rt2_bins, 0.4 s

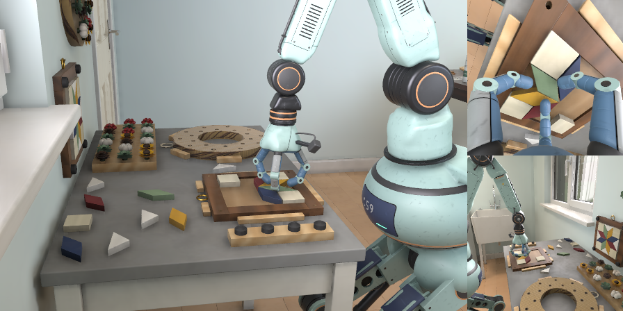R 292 -6 29, 3 4 -100, 100 0 3, 43, tips 0 -29 133, 26 15 132, -25 15 132. Base. Camera 667 945 443, -26 -91 -32, -96 27 1

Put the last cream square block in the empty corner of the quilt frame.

0 128 128 146 122 134 128 178 128 128 128 128 128 128 128 128 128 128 128 128
